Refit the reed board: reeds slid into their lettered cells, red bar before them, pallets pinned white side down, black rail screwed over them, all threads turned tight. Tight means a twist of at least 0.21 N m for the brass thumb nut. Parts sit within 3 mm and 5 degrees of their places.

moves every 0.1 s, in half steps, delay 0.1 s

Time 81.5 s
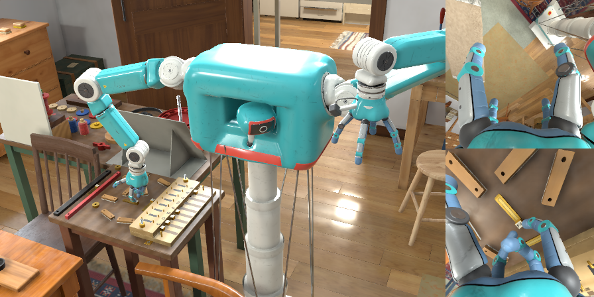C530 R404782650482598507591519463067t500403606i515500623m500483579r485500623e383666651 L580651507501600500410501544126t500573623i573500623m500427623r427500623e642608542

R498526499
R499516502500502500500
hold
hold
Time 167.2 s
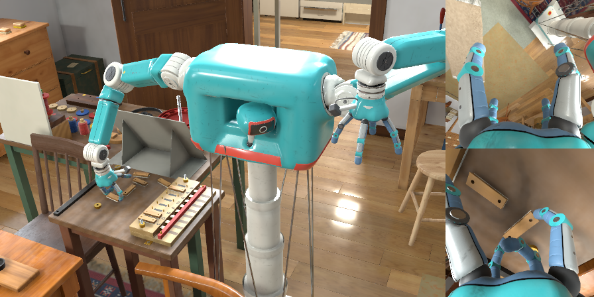C530 R380782655510599514442517420071t500398603i538500625m500483579r461500625e400674684 L580651507501600500410501544126t500573623i573500623m500427623r427500623e642608542

R574458454500492500500
R587472446500490500500
R592484444500490500500
R593490442501490498500
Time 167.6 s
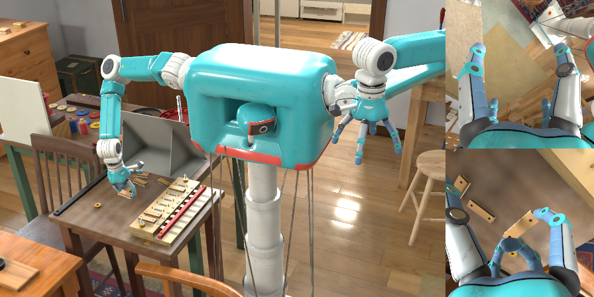C530 R398772644509599515448517416071t500398603i538500625m500483579r461500625e399666685 L580651507501600500410501544126t500573623i573500623m500427623r427500623e642608542

R594494440499490497500
R593494442498490499500
R585496447500490500500
R574502454500492500500
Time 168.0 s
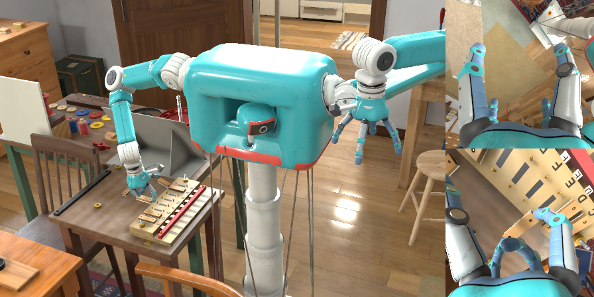C530 R418770632508599515454517413071t500398603i538500625m500483579r461500625e401677683 L580651507501600500410501544126t500573623i573500623m500427623r427500623e642608542

R552508467
R533510480
R517508489
hold
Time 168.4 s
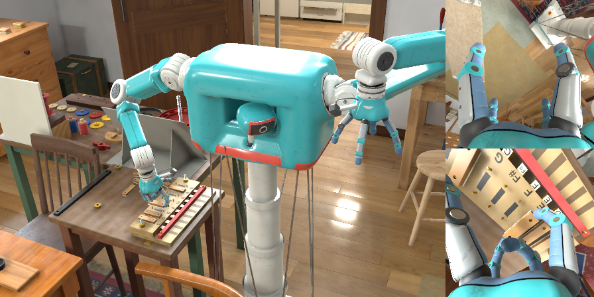C530 R427771625507599515457517412071t500398603i538500625m500483579r461500625e404688680 L580651507501600500410501544126t500573623i573500623m500427623r427500623e642608542

R500504500
hold
R500504500500498500500
R498506499
R496508499
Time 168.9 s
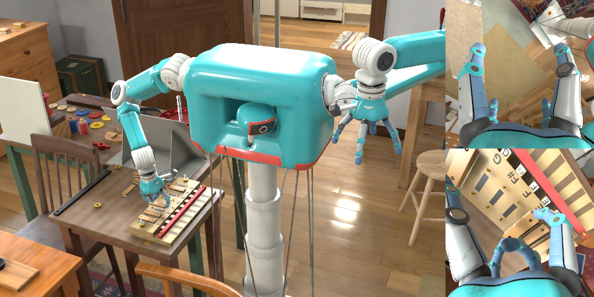C530 R428772625507599515457517411071t500398603i538500625m500483579r461500625e405689679 L580651507501600500410501544126t500573623i573500623m500427623r427500623e642608542

R496510499
R498514499
R499514502
R499514502502500501500
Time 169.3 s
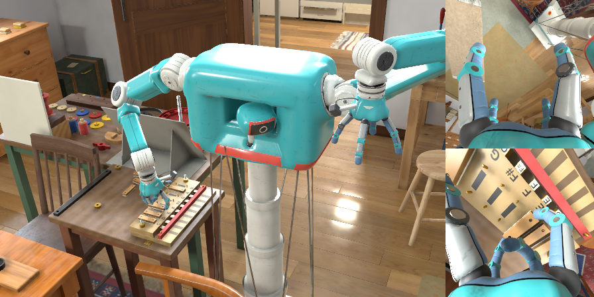C530 R428774625508599515457517411071t500398603i538500625m500483579r461500625e405690679 L580651507501600500410501544126t500573623i573500623m500427623r427500623e642608542

R500514500
R500512500
R500508500
hold
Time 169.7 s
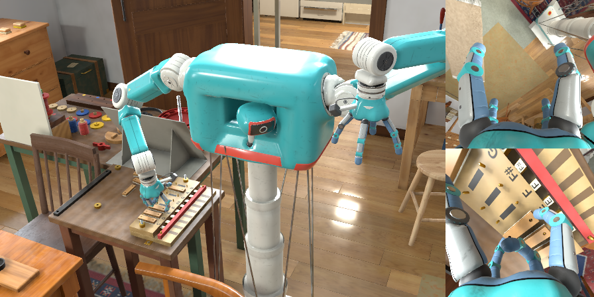C530 R428776625507598516457518411071t500398603i538500625m500483579r461500625e406692678 L580651507501600500410501544126t500573623i573500623m500427623r427500623e642608542

hold
Ri504500500r495500500
Ri507500500r492500500
Ri510500500r490500500
Ri506500500r494500500
Ri501500499r500500499
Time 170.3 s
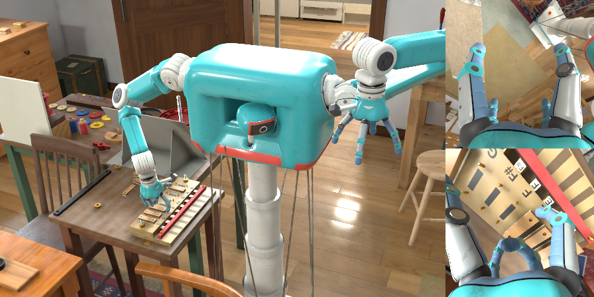C530 R428776625507598516457518411071t500398603i542500625m500483579r457500625e406692678 L580651507501600500410501544126t500573623i573500623m500427623r427500623e642608542

Ri497500499r504500499
Ri497500499r504500499
Rr502500499
Ri499500499
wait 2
R497480503
R492458512
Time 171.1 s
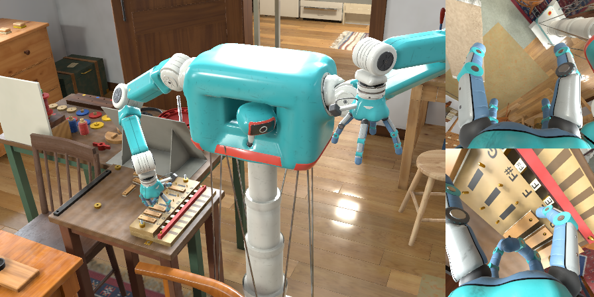C530 R428776625507598516457518411071t500398603i543500623m500483579r457500624e406692678 L580651507501600500410501544126t500573623i573500623m500427623r427500623e642608542

R476456532500492500500
R460468554500482500500
R447484570498454499500
R440496579498428499500
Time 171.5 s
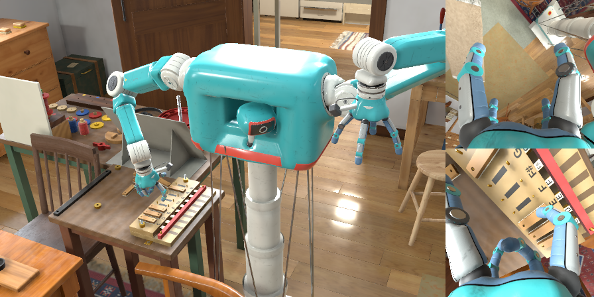C530 R422767632506598516463517409071t500398603i543500623m500483579r457500624e401679682 L580651507501600500410501544126t500573623i573500623m500427623r427500623e642608542

R436502584500414500500
R436504584500412500500
R436504584500412500500
R439504582500412500500
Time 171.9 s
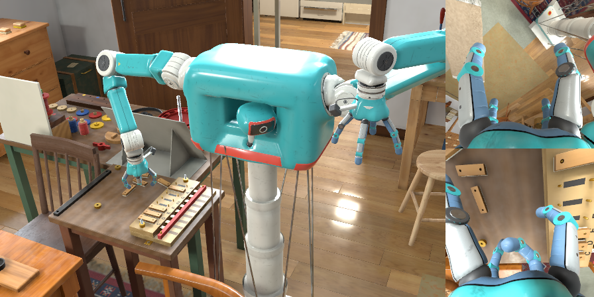C530 R410766647497599517513517402071t500398603i543500623m500483579r457500624e396658682 L580651507501600500410501544126t500573623i573500623m500427623r427500623e642608542

R439506582500412500500
R446514574500418500500
R458540557500432500500
R475564536500450500500
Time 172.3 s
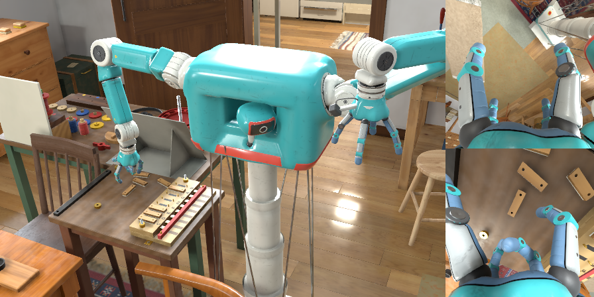C530 R397767665488599512570517431071t500398603i543500623m500483579r457500624e394647680 L580651507501600500410501544126t500573623i573500623m500427623r427500623e642608542

R488564515500472500500
R497550503500490500500
R501530498
hold
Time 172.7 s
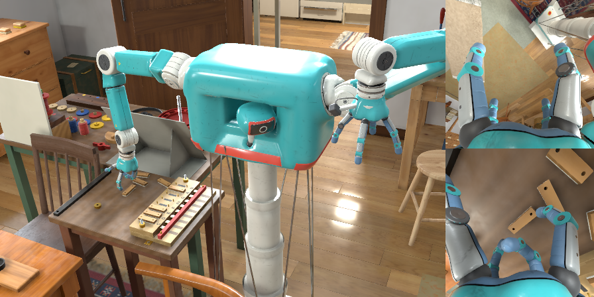C530 R392780671485599507588517456071t500398603i543500623m500483579r457500624e397658684 L580651507501600500410501544126t500573623i573500623m500427623r427500623e642608542

hold
hold
hold
R499514502
R499526504
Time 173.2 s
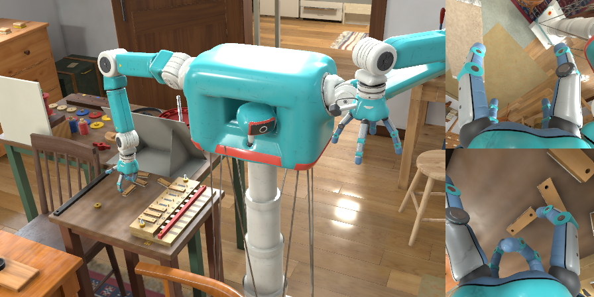C530 R392781671485599507588517456071t500398603i543500623m500483579r457500624e397659684 L580651507501600500410501544126t500573623i573500623m500427623r427500623e642608542

R499530502
R499526502
R500516500
R500506500
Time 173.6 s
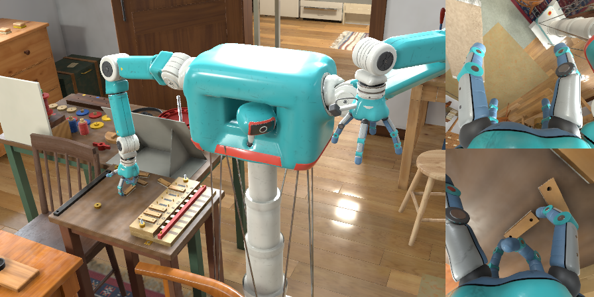C530 R392785671485599507588517456071t500398603i543500623m500483579r457500624e399664685 L580651507501600500410501544126t500573623i573500623m500427623r427500623e642608542

hold
hold
Ri491500500r508500500
Ri487500500r514500500
Ri487500500r514500500
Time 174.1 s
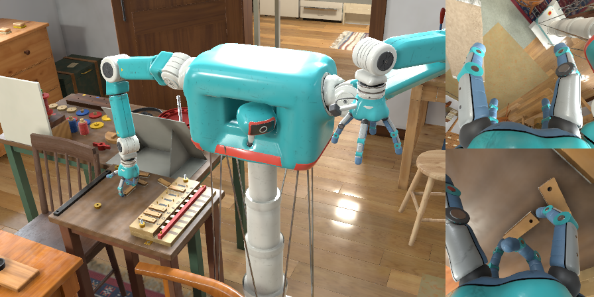C530 R392786671485599507588517456071t500398603i542500623m500483579r457500624e399665685 L580651507501600500410501544126t500573623i573500623m500427623r427500623e642608542

Ri487500500r514500499
Ri486500499r515500498
hold
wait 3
R504482495500498500500
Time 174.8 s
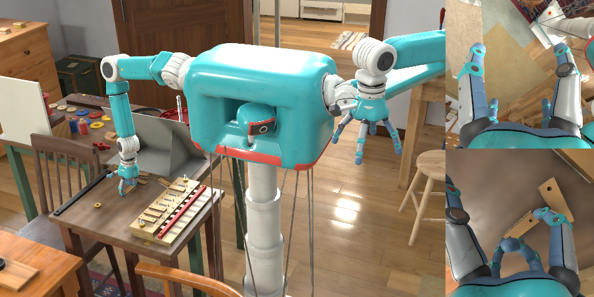C530 R392786671485599507588517456071t500398603i538500625m500483579r461500625e399665685 L580651507501600500410501544126t500573623i573500623m500427623r427500623e642608542

R510460489500492500500
R529448472500470500500
R548450453500444500500
R561462443500426500500
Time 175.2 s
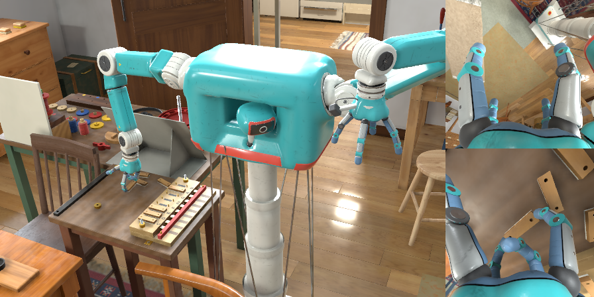C530 R397777667484599505594517471071t500398603i539500625m500483579r462500625e397658684 L580651507501600500410501544126t500573623i573500623m500427623r427500623e642608542

R564476438500416500500
R565488436498414499500
R567494437498414499500
R568494435500414500500
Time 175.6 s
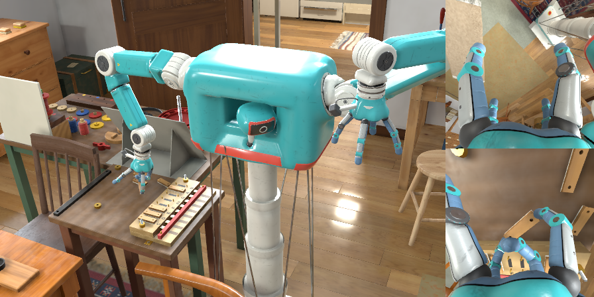C530 R411772653484598495593517531071t500398603i539500625m500483579r462500625e396657682 L580651507501600500410501544126t500573623i573500623m500427623r427500623e642608542

R568494435500414500500
R567498437498420499500
R561502441498428499500
R548506453500452500500
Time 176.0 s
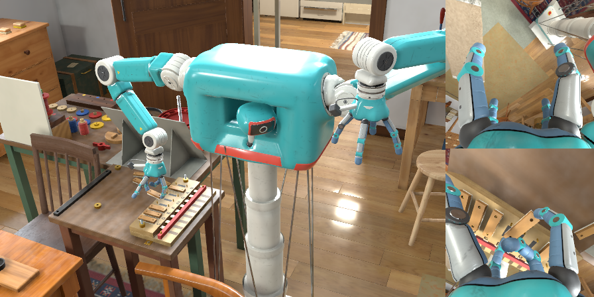C530 R426771639490598485558518580071t500398603i539500625m500483579r462500625e395665680 L580651507501600500410501544126t500573623i573500623m500427623r427500623e642608542

R532510469500478500500
R516510484501492498500
hold
R500502500500500500500
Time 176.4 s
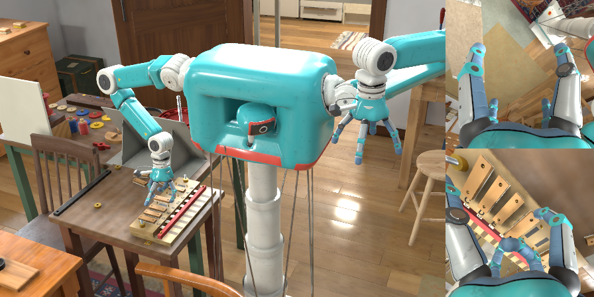C530 R432772633492598484543517588071t500398603i539500625m500483579r462500625e395673678 L580651507501600500410501544126t500573623i573500623m500427623r427500623e642608542

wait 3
R499504497
R499506496499502502500
R499508496
R500512500
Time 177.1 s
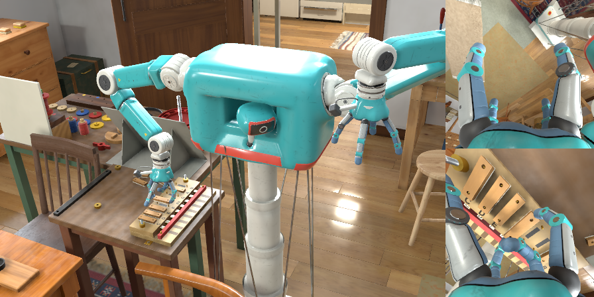C530 R432772633492598484544518588071t500398603i539500625m500483579r462500625e396673677 L580651507501600500410501544126t500573623i573500623m500427623r427500623e642608542

R500514500
R500514500
R500512500
R500512500
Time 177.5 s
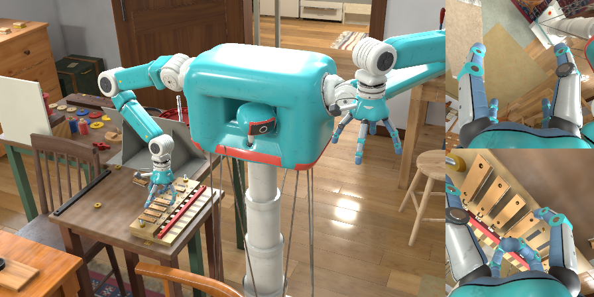C530 R432774633491598484544518588071t500398603i539500625m500483579r462500625e396675677 L580651507501600500410501544126t500573623i573500623m500427623r427500623e642608542

R500510500
hold
hold
hold
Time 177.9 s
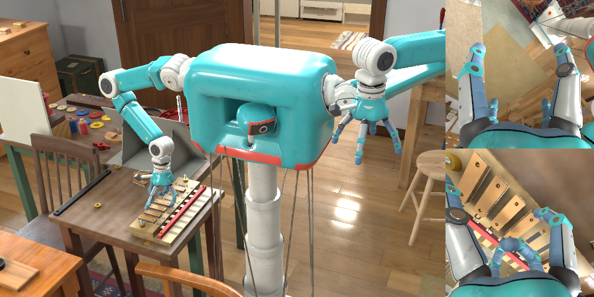C530 R432776633491598484544518588071t500398603i539500625m500483579r462500625e397676677 L580651507501600500410501544126t500573623i573500623m500427623r427500623e642608542

Ri506500500r494500500
Ri509500500r491500500
Ri511500499r489500499
Ri506500499r494500499
Ri499500499r501500499
Ri496500499r504500499
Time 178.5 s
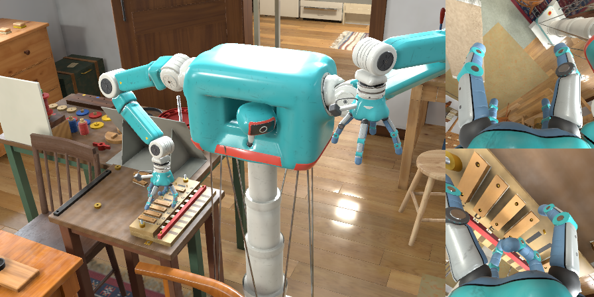C530 R432776633491598484544518588071t500398603i548500625m500483579r453500625e397676677 L580651507501600500410501544126t500573623i573500623m500427623r427500623e642608542

Ri496500499
hold
hold
hold
R495478502
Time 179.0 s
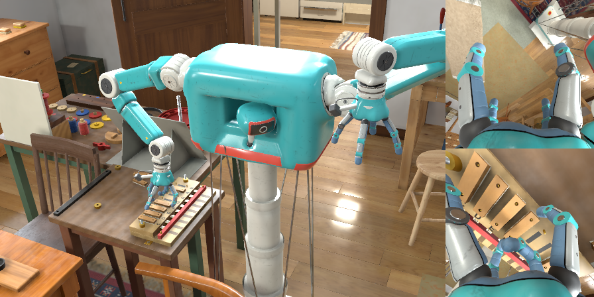C530 R432776633491598484544518588071t500398603i544500624m500483579r456500624e397676677 L580651507501600500410501544126t500573623i573500623m500427623r427500623e642608542

R488456504500502500500
R466456513500510500500
R445468523500522500500
R436482530500548500500
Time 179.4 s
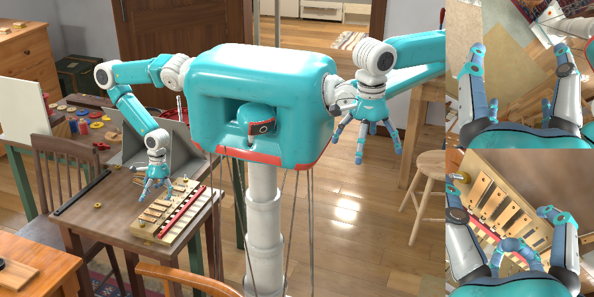C530 R427768635490598485549518585071t500398603i544500624m500483579r457500624e394668677 L580651507501600500410501544126t500573623i573500623m500427623r427500623e642608542

R438496531500574500500
R444502531502584501500
R449502531502588501500
R453502532500588500500
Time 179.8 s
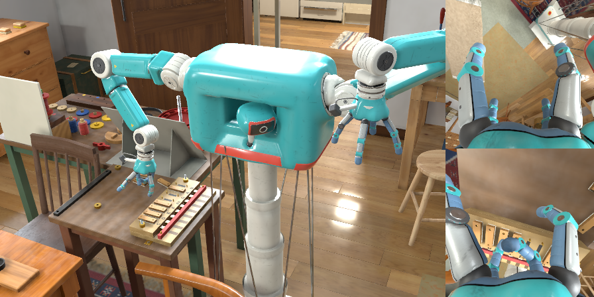C530 R415766641485598491582518555071t500398603i544500624m500483579r457500624e393657678 L580651507501600500410501544126t500573623i573500623m500427623r427500623e642608542

R456504533500588500500
R459504538500588500500e502474505 Le499496502
R461502544500588500500
R469502546500588500500
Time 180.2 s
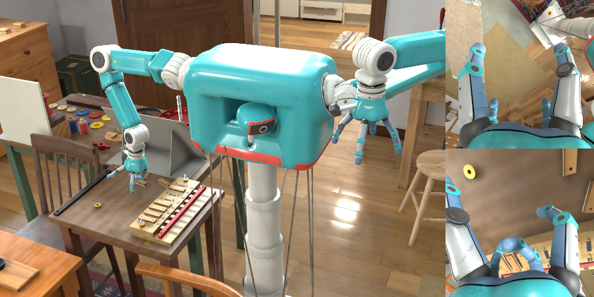C530 R404766650483598503597517485071t500398603i544500624m500483579r457500624e393653678 L580651507501600500410501544126t500573623i573500623m500427623r427500623e642608542

R473502548502588501500
R479502552502588501500
R487502555499586502500
R494502557499588502500
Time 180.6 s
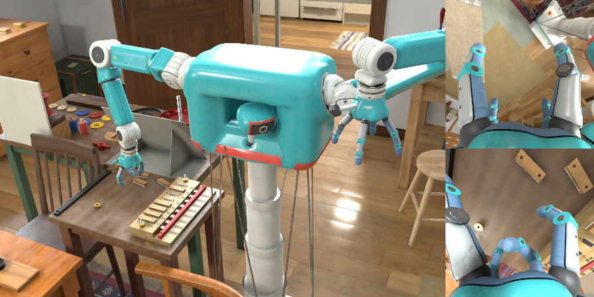C530 R399766659487598512573518434071t500398603i544500624m500483579r457500624e393648679 L580651507501600500410501544126t500573623i573500623m500427623r427500623e642608542

R499502557500588500500
R501502556500588500500
R503504558500588500500
R503508556500586500500
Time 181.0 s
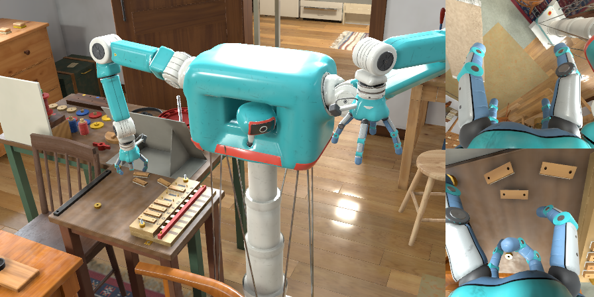C530 R399766673498598517509517402071t500398603i544500624m500483579r457500624e394644679 L580651507501600500410501544126t500573623i573500623m500427623r427500623e642608542

R502516554502584501500
R504540544502576501500
R501562532500564500500
R502564518500538500500
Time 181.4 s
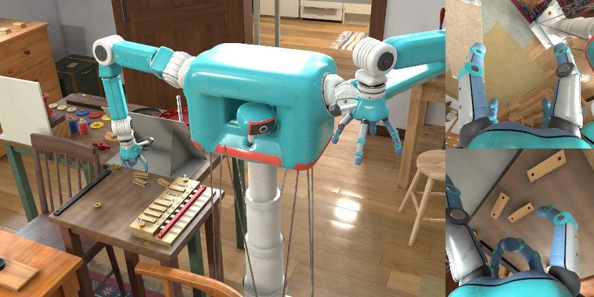C530 R400772684508598515452517414071t500398603i544500624m500483579r457500624e396647682 L580651507501600500410501544126t500573623i573500623m500427623r427500623e642608542

R501552504
R500528500
hold
R500502500
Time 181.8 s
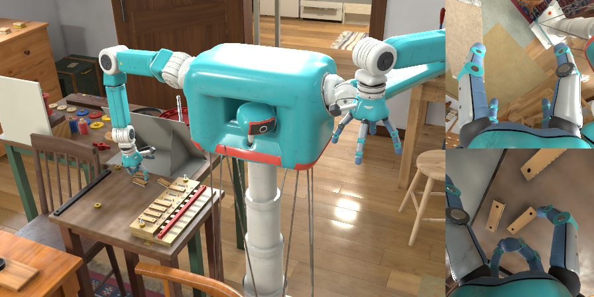C530 R400780685510598514442517420071t500398603i544500624m500483579r457500624e398657686 L580651507501600500410501544126t500573623i573500623m500427623r427500623e642608542

hold
R500506500
R502518501498500499500
R504528501
R504532501
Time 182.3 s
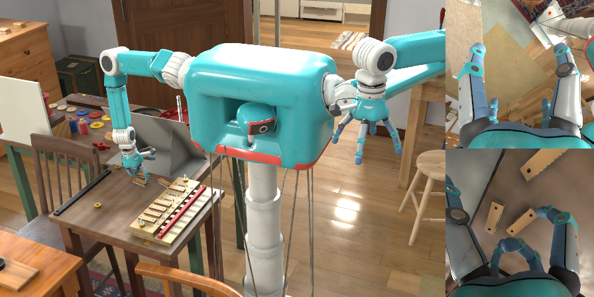C530 R401782685510599514443517420071t500398603i544500624m500483579r457500624e399659686 L580651507501600500410501544126t500573623i573500623m500427623r427500623e642608542

R502528501
R500518500
hold
hold
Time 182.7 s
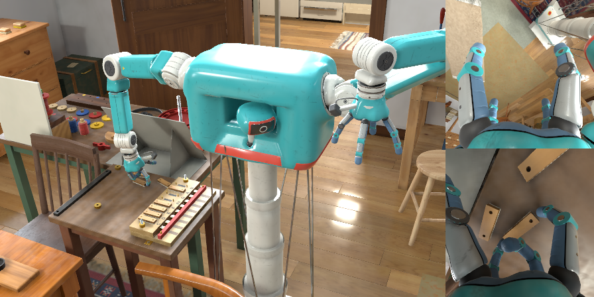C530 R401787685510599514443517420071t500398603i544500624m500483579r457500624e400664687 L580651507501600500410501544126t500573623i573500623m500427623r427500623e642608542

R500502500
Ri491500500r509500500
Ri486500500r514500500
Ri486500500r514500500
Ri485500499r514500499
Ri484500498r515500498
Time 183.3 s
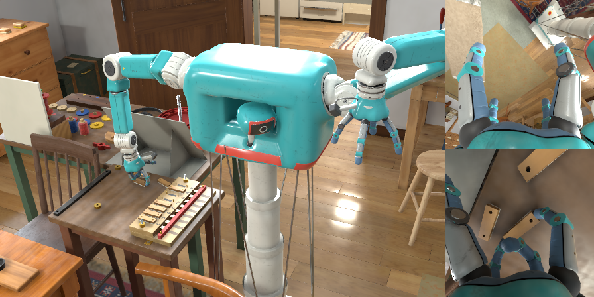C530 R401787685510599514443517420071t500398603i538500625m500483579r462500625e400664687 L580651507501600500410501544126t500573623i573500623m500427623r427500623e642608542

Ri484500497
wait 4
R504480495
R512456485500498500500
R531446460500496500500
R552448431500494500500
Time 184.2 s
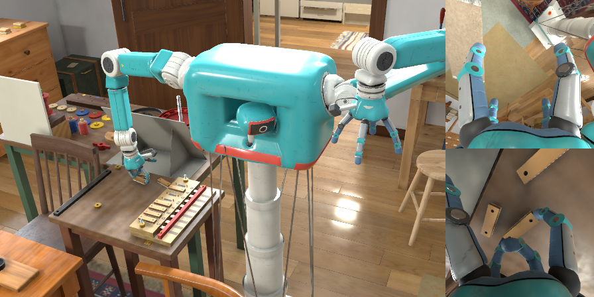C530 R402782684510599514443517419071t500398603i538500625m500483579r461500625e399659687 L580651507501600500410501544126t500573623i573500623m500427623r427500623e642608542

R567462413500490500500
R574478405500488500500
R576488400498488499500
R574490399498488499500
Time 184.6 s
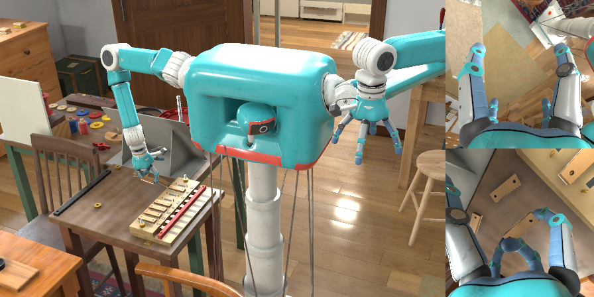C530 R414773669509599515448517416071t500398603i538500625m500483579r461500625e400656688 L580651507501600500410501544126t500573623i573500623m500427623r427500623e642608542

R572494405500490500500
R566498417500492500500
R549506439501494498500
R531512460
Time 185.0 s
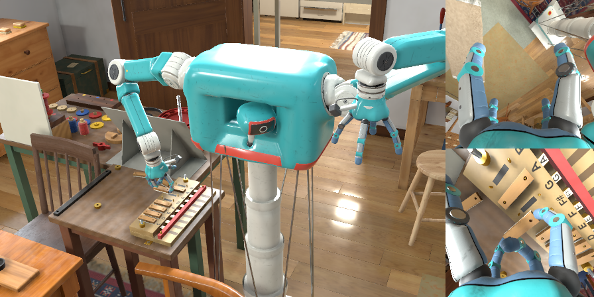C530 R431771646508599515455516412071t500398603i538500625m500483579r461500625e404673689 L580651507501600500410501544126t500573623i573500623m500427623r427500623e642608542

R516510480
R504506495500500500500
hold
hold
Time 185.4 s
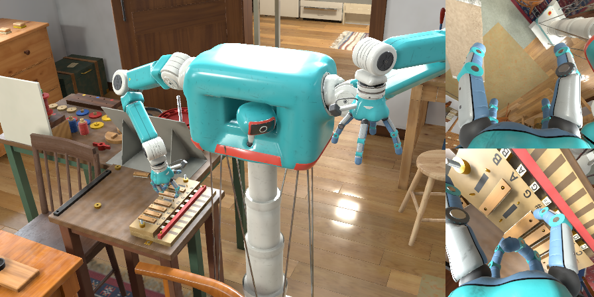C530 R436772640508599515457517412071t500398603i538500625m500483579r461500625e406680687 L580651507501600500410501544126t500573623i573500623m500427623r427500623e642608542

hold
R498502499
R499504497
R499508497
R500512500502500501500
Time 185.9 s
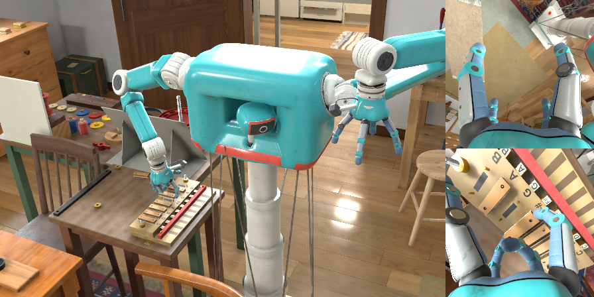C530 R435772640508599515457517411071t500398603i538500625m500483579r461500625e406680687 L580651507501600500410501544126t500573623i573500623m500427623r427500623e642608542

R500514500
R500514500
R500514500
R500514500
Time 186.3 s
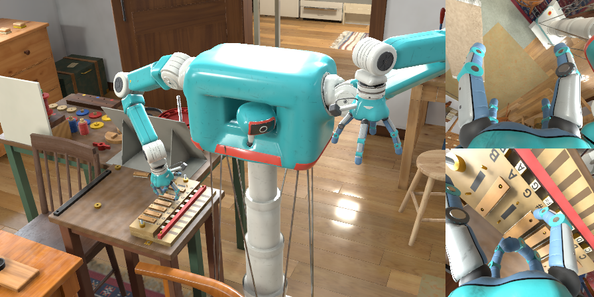C530 R435775640508598516457518412071t500398603i538500625m500483579r461500625e407683686 L580651507501600500410501544126t500573623i573500623m500427623r427500623e642608542

hold
hold
hold
Ri506500500r494500500
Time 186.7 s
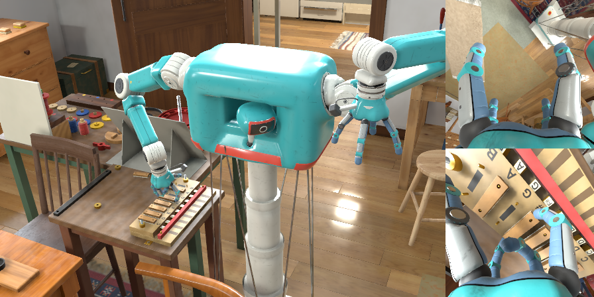C530 R435776640508598516457517412071t500398603i538500625m500483579r461500625e407684686 L580651507501600500410501544126t500573623i573500623m500427623r427500623e642608542

Ri509500500r491500500
Ri512500499r489500499
Ri506500499r494500499
Ri499500499r501500499
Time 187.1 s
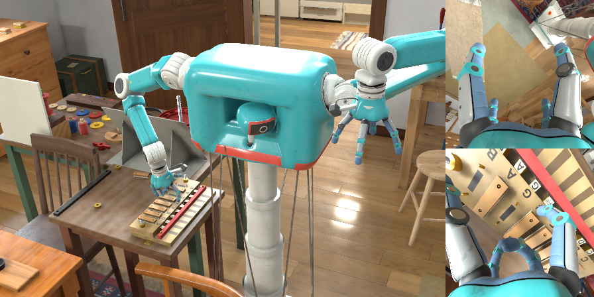C530 R435776640508598516457517412071t500398603i547500625m500483579r453500625e407684686 L580651507501600500410501544126t500573623i573500623m500427623r427500623e642608542

Ri496500499r504500499
Ri496500499r504500499
hold
hold
R497482501
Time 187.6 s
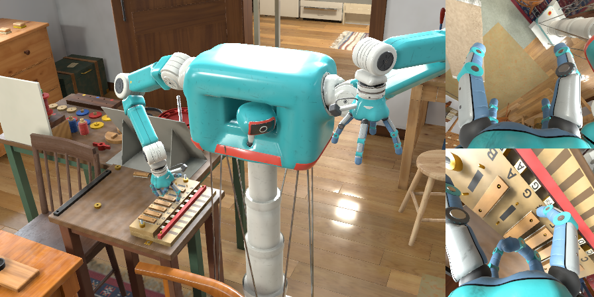C530 R435776640508598516457517412071t500398603i544500624m500483579r456500624e407684686 L580651507501600500410501544126t500573623i573500623m500427623r427500623e642608542

R493462508
R484456526
R473464546
R459480568503496499500
